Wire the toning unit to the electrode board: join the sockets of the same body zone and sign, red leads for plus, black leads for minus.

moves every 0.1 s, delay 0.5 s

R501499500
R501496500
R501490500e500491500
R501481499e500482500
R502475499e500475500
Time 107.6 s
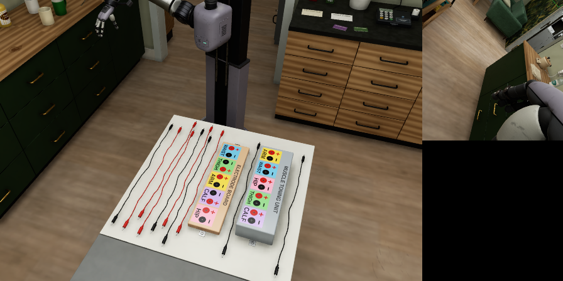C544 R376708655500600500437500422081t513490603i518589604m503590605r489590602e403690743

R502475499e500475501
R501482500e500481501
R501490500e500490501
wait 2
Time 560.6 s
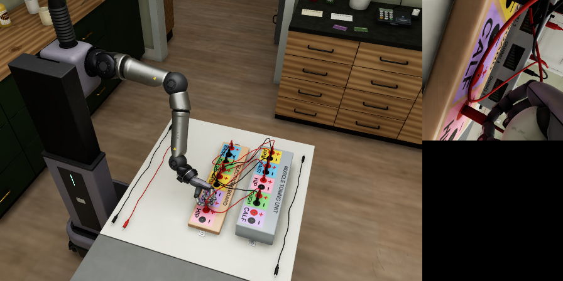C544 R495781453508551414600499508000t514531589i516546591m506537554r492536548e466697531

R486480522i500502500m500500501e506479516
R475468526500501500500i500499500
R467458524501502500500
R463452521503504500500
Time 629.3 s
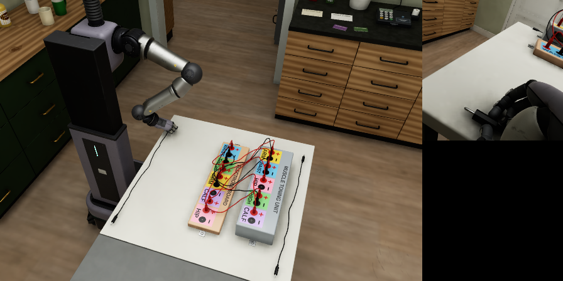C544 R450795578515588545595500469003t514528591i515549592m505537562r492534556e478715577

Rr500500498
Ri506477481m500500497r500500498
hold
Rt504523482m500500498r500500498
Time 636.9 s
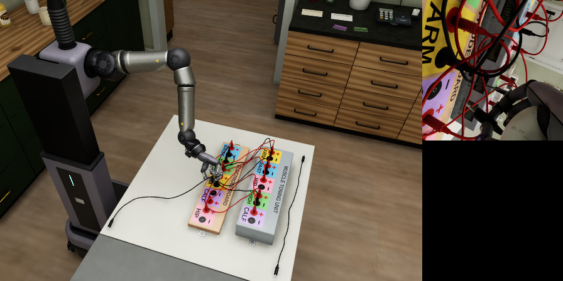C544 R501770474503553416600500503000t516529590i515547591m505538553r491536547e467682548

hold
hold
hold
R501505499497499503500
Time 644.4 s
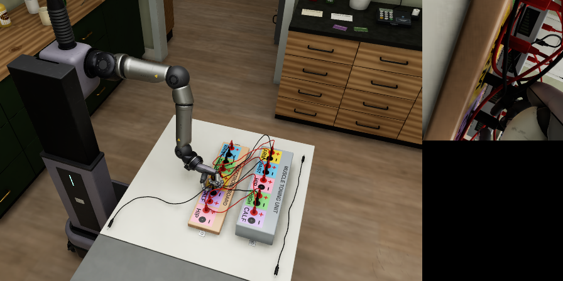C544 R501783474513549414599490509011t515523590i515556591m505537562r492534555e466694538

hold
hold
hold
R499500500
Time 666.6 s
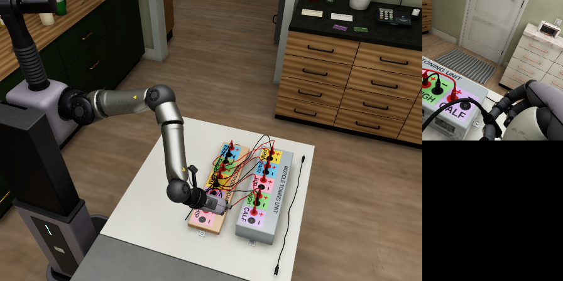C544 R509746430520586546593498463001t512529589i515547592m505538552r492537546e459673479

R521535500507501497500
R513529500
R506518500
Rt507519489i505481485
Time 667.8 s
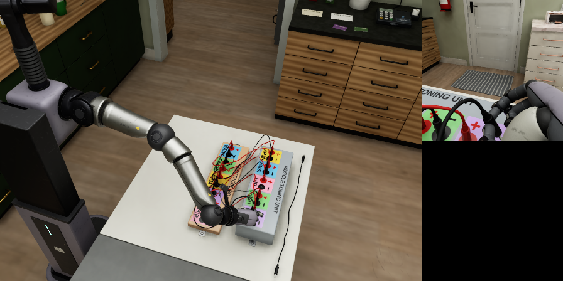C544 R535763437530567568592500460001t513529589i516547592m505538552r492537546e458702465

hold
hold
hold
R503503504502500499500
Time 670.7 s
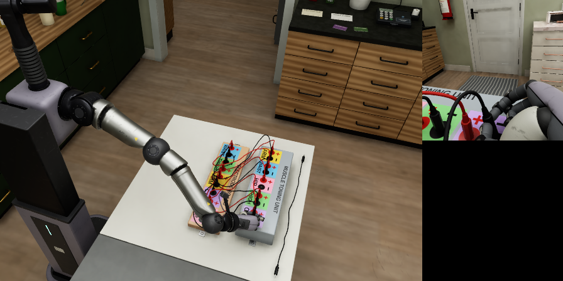C544 R537770438533561572592497460002t516528590i515547592m505538552r492537546e453714461

Rt502523485i505479482
Rt502524484i505478481
hold
hold
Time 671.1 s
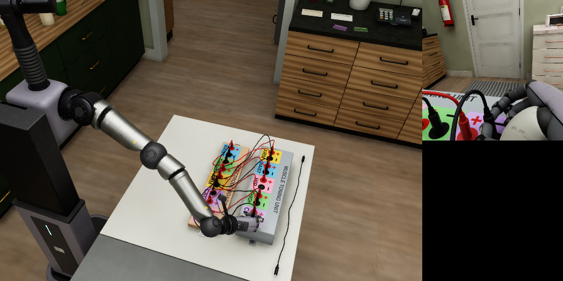C544 R537770437536556575592494461001t516529590i516547591m505538552r492537546e451717459

R498501500498501497500
R498502500497501493500
R498504500496500491500
R498505500496500492500
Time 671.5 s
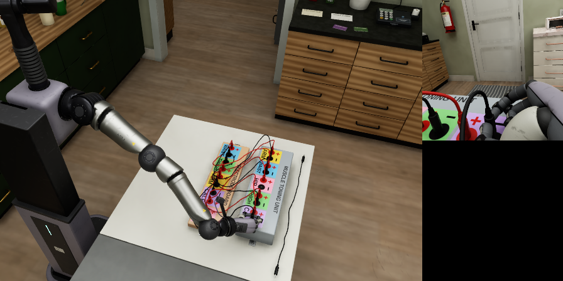C544 R536770436537553576592493460001t516529590i516547592m505538552r492537546e449719458

R497506500497500494500
R498505501
R497506501
R497507500
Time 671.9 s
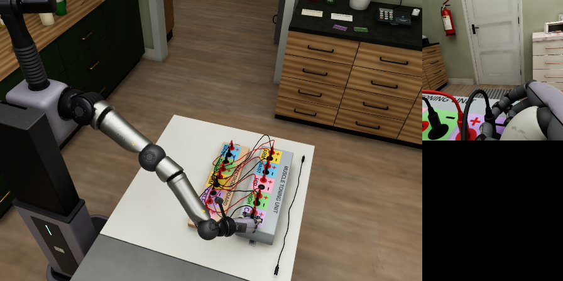C544 R536770436540553575591488460001t516529590i516547592m505538552r492537546e450719458

hold
hold
hold
Rt500522485
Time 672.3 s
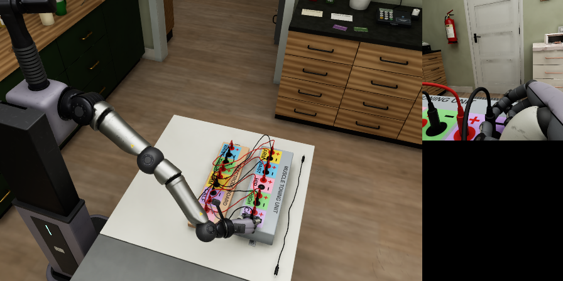C544 R536772436543552573590481461000t517530590i516547592m505538552r492537546e448721457

hold
hold
R498500501
R499498501t499517490i504482486
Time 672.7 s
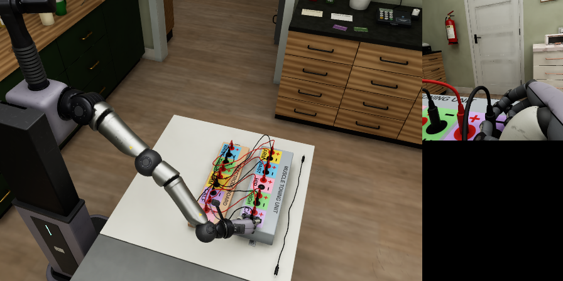C544 R536772436543552573590480461000t517530590i516547592m505538552r492537546e447723456

R499497502500500499500t499506497i501493496
Rt500499500i500501500
Rt500498500i500502500
Rt501497500i500502500
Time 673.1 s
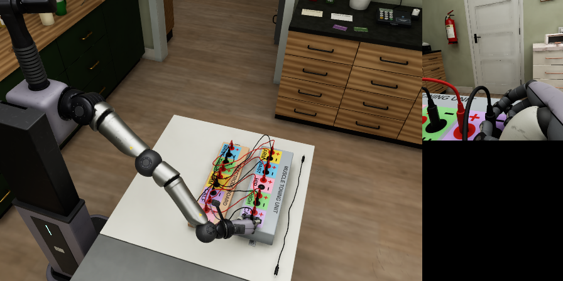C544 R536773436543552573590481461000t517530590i516547592m505538552r492537546e446723456

Rt500496500i500503500
Rt498495500i499506499m500499504r500499504
Rt498497500m500498506
Rt498499501i499503500m500499507r500499504
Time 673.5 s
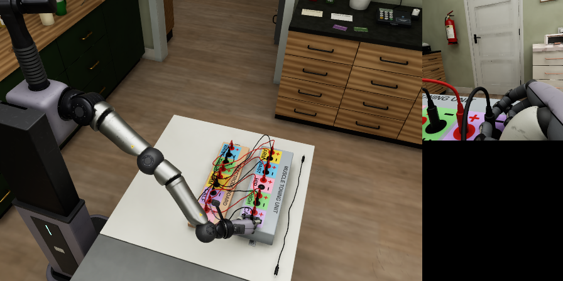C544 R536772436544552573590480461003t517528590i515549592m505538552r492537546e448722457

Rm500500505r500499504
R499498501500500501500m500500504r500499504
R499496501501501504500i500499500r500499504
R499492501503502507500
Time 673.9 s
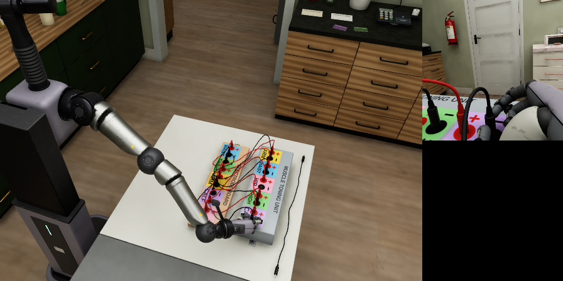C544 R536772436544552573590480461009t516524590i515554592m505537554r492536548e448722458

R499489501504503510500r500499501
R498487501505503511500
R498488500504502511500
R498489500504502510500
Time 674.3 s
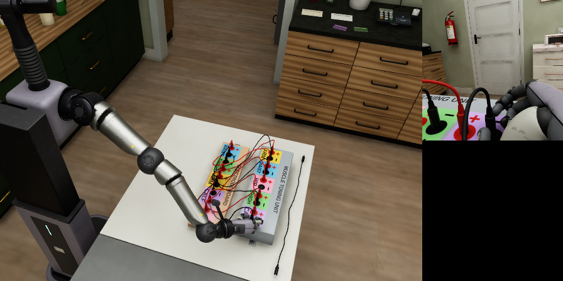C544 R536772436543552573590481461010t515523591i514556592m505536561r492535554e448722458

hold
R499495501
hold
hold
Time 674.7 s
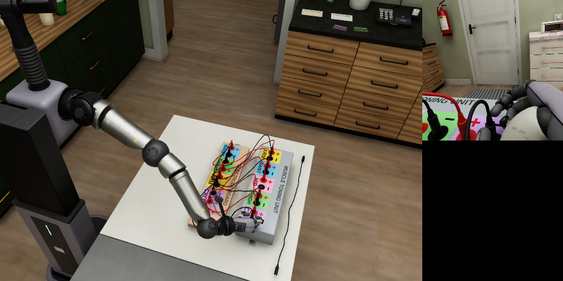C544 R536769436540553575590492457010t515523591i514555592m505536562r492534555e452716460

hold
hold
R498497500
R496490495
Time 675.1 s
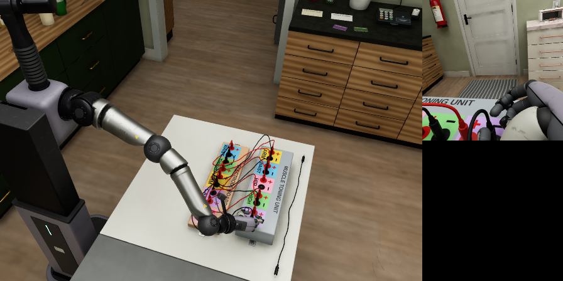C544 R536767436537554576590500456010t515523591i514555592m505536562r492534555e454712462

R493479489
R490463485
R487449484
R481439490
R475436497
R469437504
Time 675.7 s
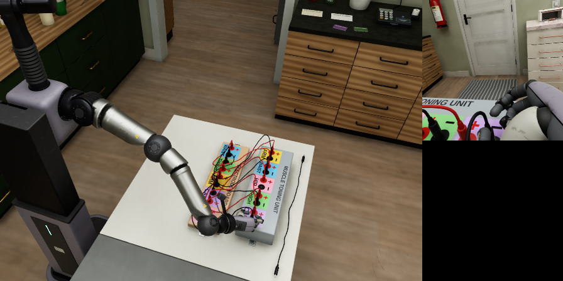C544 R535766435537554576590500456010t515523591i514555592m505536562r492534555e454711462

R466441509e505447526
R468449511
R473460511
R482474508
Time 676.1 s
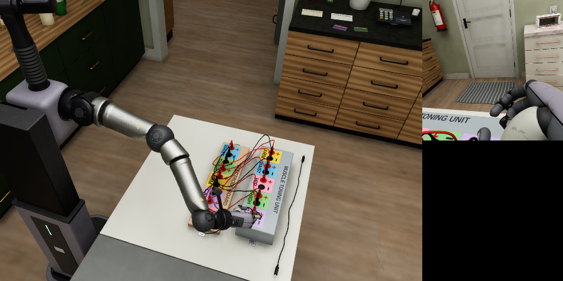C544 R531750430537554575590499456010t515523591i514555592m505536562r492534555e457702464

hold
hold
hold
R499499501
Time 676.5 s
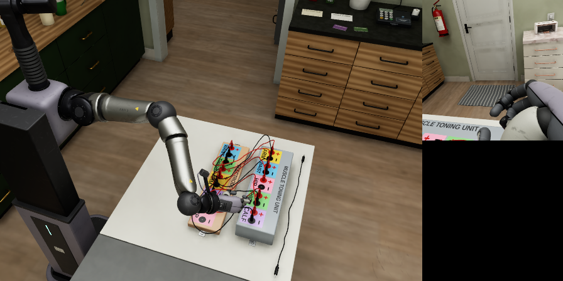C544 R521732432538554575589499455010t515523591i514555592m505536562r492534555e459684472

hold
B501501499
B505503497
B509507493
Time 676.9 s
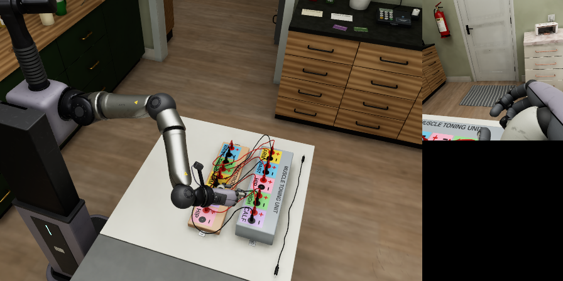C544 R518727433538554575590499456010t515523591i514555592m505536562r492534555e459679475

B514510489
B519514485
B525517482
B529521478
B533523475
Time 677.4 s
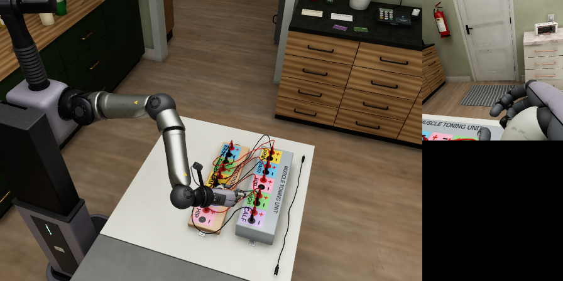C544 R517727433538554575589500455010t515523591i514555592m505536562r492534555e459679475

B537526472
B541528469
B545531466
B548533463
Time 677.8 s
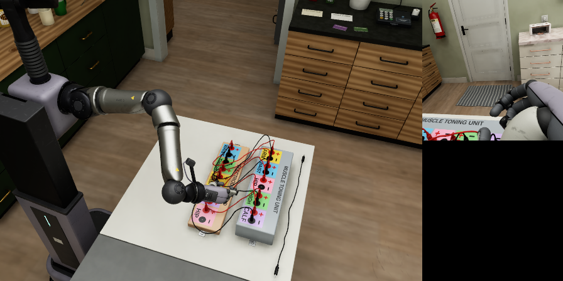C544 R511727436541554573587500451010t515523591i514555592m505536562r492534555e455678480

B551535461
B553536460
B556538458
B558539456
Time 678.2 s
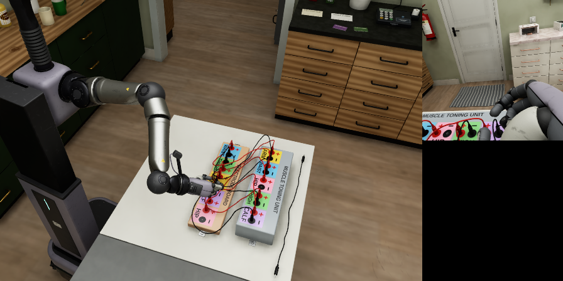C544 R500727441548554569583500444010t515523591i514555592m505536562r492534555e449679490

B559540455
B560540455
B561541454
B562541454
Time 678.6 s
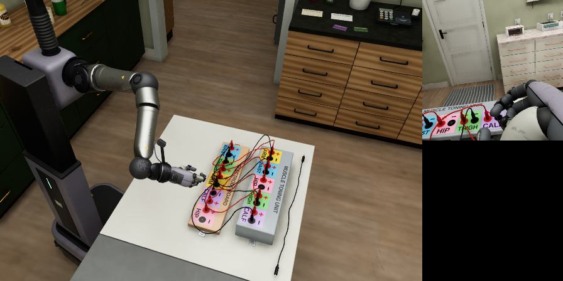C544 R487727451556554563575500434010t515523591i514555592m505536562r492534555e442679504

B561541454
B560541455
B559540455
B558539456
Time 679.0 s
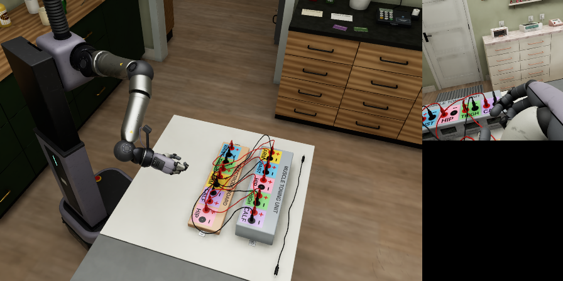C544 R474727463564554555566499424010t515523591i514555592m505536562r492534555e437679522

B556537458
B553536460
B550535462
B547533464
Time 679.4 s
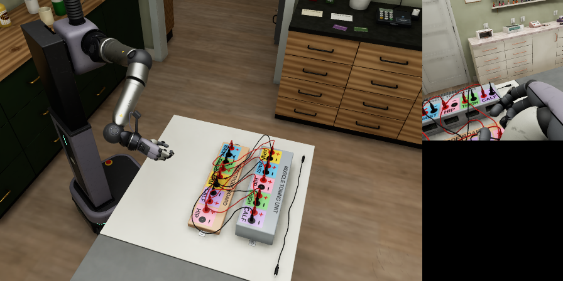C544 R462727477571554546554500416010t515523591i514555592m505536562r492534555e433679541

B544530466
B541528469
B537526472
B532523475
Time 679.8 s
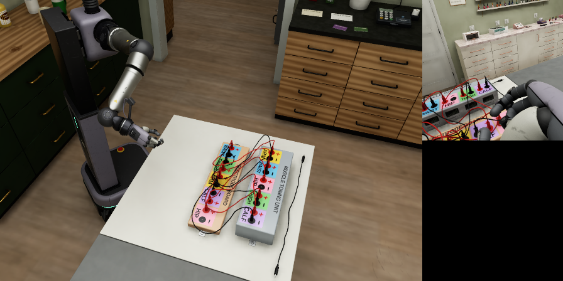C544 R453727492576554536543500410010t515523591i514555592m505536562r492534555e432679558

B528519479
B523516482
B519513486
B514510489
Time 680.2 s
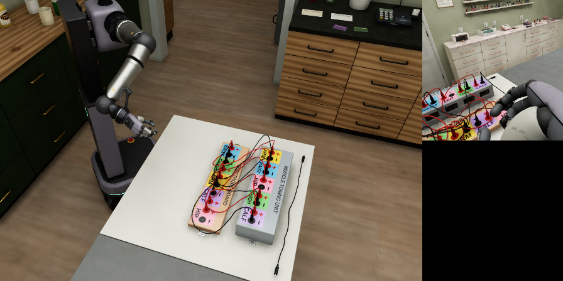C544 R447727504579554529534500406010t515523591i514555592m505536562r492534555e433679573

B509507493
hold
B502501499
B505500498
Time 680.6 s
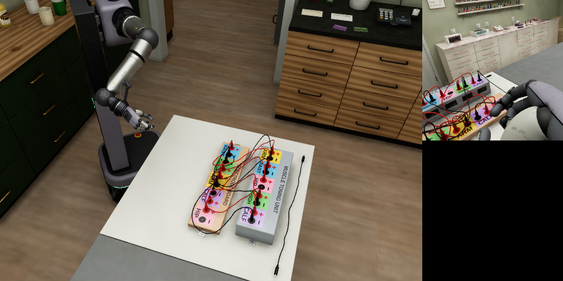C544 R444727511581554524528499404010t515523591i514555592m505536562r492534555e435679582

B509500496
B513499494
B517499493
B521500491
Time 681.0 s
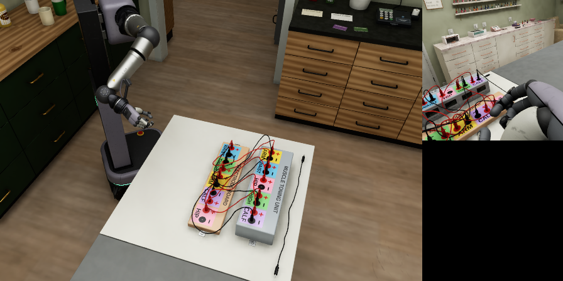C544 R443727514581554522527499404010t515523591i514555592m505536562r492534555e435679585

B525500489
B529499487
B532499486
B536499484
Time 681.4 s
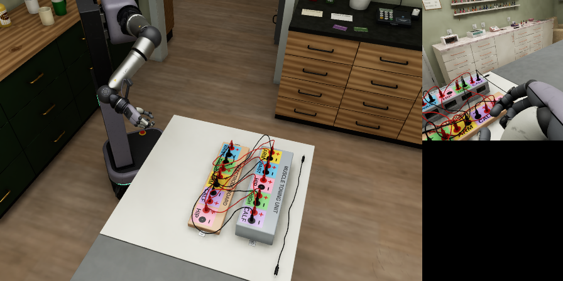C544 R445727514582554521525499403010t515523591i514555592m505536562r492534555e438679585

B539499483
B543498481
B546498480
B549498478
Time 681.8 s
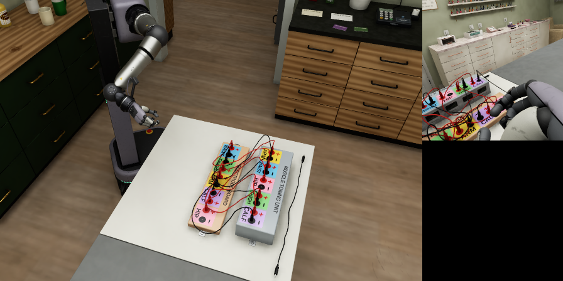C544 R450727516582554518522499402010t515523591i514555592m505536562r492534555e444679587

B552498477
B555498476
B558498474
B560497473
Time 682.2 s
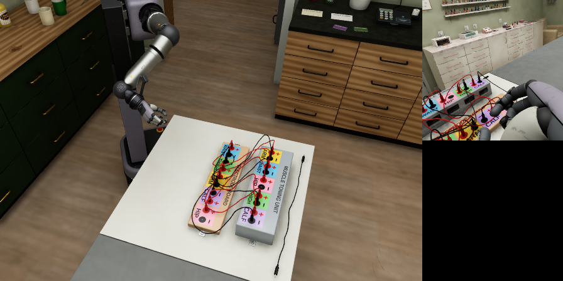C544 R457727518583554514517499401010t515523591i514555592m505536562r492534555e456679589

B563497472
B565497472
B567497471
B568497470
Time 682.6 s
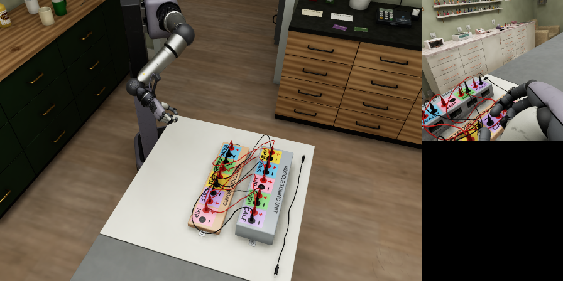C544 R468727520584554508510500400010t515523591i514555592m505536562r492534555e471679591

B570497468
B572497468
B573497468
B574496467
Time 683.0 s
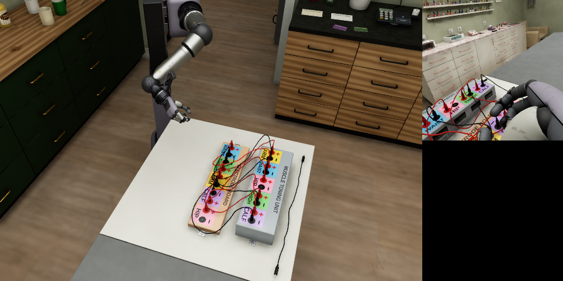C544 R480727521584554501501500400010t515523591i514555592m505536562r492534555e489679592

B575496467
B576496467
B576497467
B576496466
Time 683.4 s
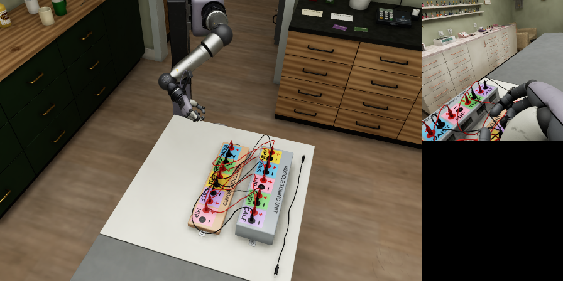C544 R494727521584554493491500400010t515523591i514555592m505536562r492534555e509679591

B575496466
B575496466
B575497467
B575497467
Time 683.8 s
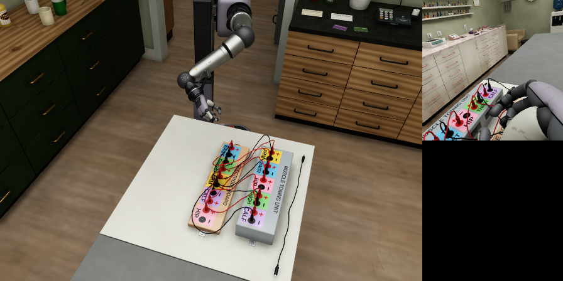C544 R509727520583554484481500402010t515523591i514555592m505536562r492534555e531679588

B574497468
B573496468
B571496468
B569497469
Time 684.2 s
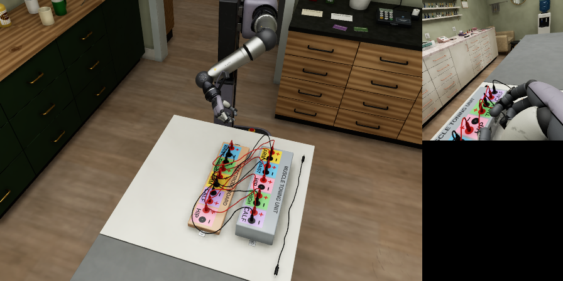C544 R524727517581554476471500404010t515523591i514555592m505536562r492534555e553679583

B568497470
B566497471
B564497472
B562498473
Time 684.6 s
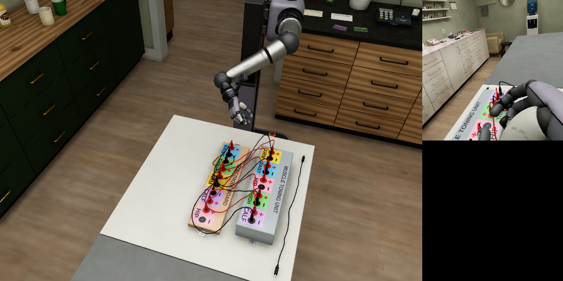C544 R538727514578554468462499407010t515523591i514555592m505536562r492534555e573679576

B559498474
B556498475
B554497476
B551498477
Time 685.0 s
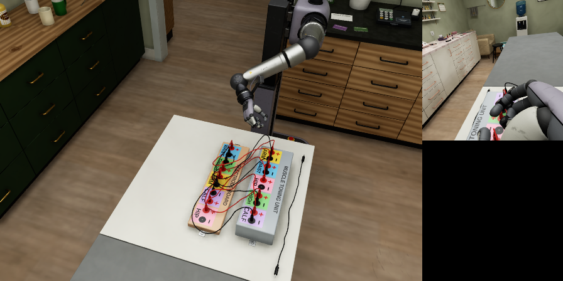C544 R551727509575554461454499411010t515523591i514555592m505536562r492534555e591679567

B548498479
B545498480
B541498481
B538499483
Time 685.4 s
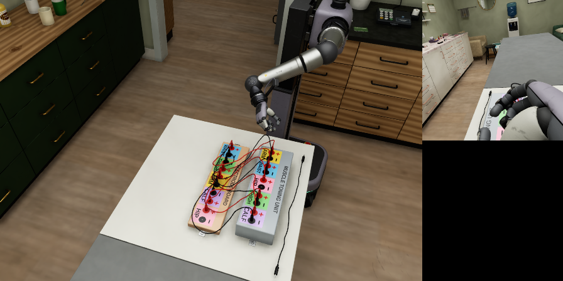C544 R561727504571554455447499415010t515523591i514555592m505536562r492534555e607679559

B534499485
B531499487
B527500488
B523500490
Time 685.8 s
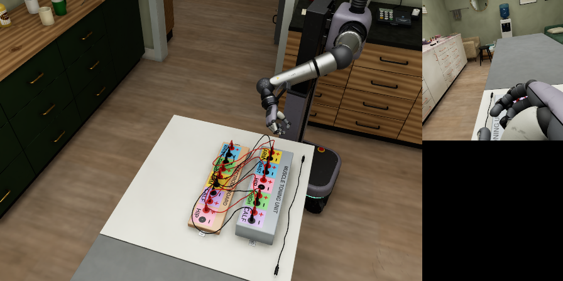C544 R569727499568554451442499419010t515523591i514555592m505536562r492534555e619679551

B519500492
B515499493
B511499495
B507500497
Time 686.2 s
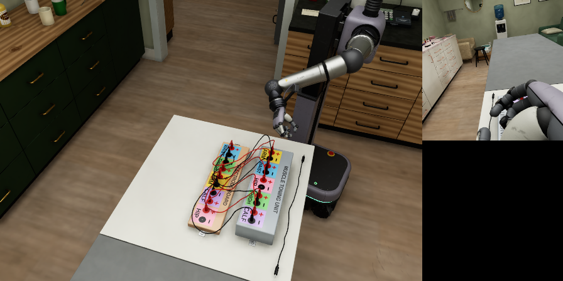C544 R575727495566554448438500421010t515523591i514555592m505536562r492534555e627679544

hold
hold
hold
hold
